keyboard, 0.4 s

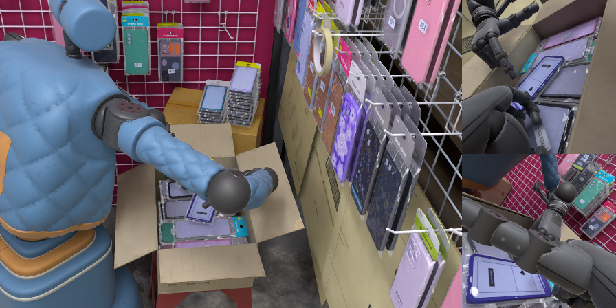R 32 1082 1230, -18 96 22, -63 -28 73, 44, tips 125 10 37, 29 101 125, 6 41 65, -13 37 59. L -98 1128 1330, 4 100 -3, -84 5 54, 16, tips 17 -24 108, 26 -69 109, 6 -44 75, -13 -40 67. Camera 1684, 3 60 80, 100 -6 0

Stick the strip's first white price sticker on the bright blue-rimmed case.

L> f3
